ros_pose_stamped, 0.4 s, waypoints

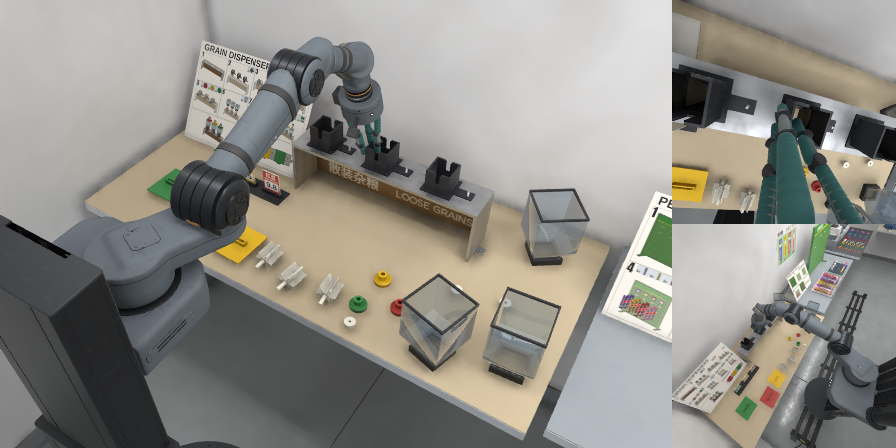R 792 -53 207, 30 -1 -95, 81 -52 27, 26. Base. Camera -354 -652 1164, 62 38 -69, 52 -85 -1
pose: {position: {x: 0.7924, y: -0.0528, z: 0.2068}, orientation: {x: 0.863, y: 0.482, z: 0.130, w: 0.081}}
gripper: {position: 0.0259}
base: {forward: 0.0000, left: 0.0000, turn_left: 0.000}

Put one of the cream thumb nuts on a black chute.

pose: {position: {x: 0.7843, y: -0.0532, z: 0.2291}, orientation: {x: 0.863, y: 0.481, z: 0.132, w: 0.084}}
base: {forward: -0.0001, left: -0.0007, turn_left: 0.000}
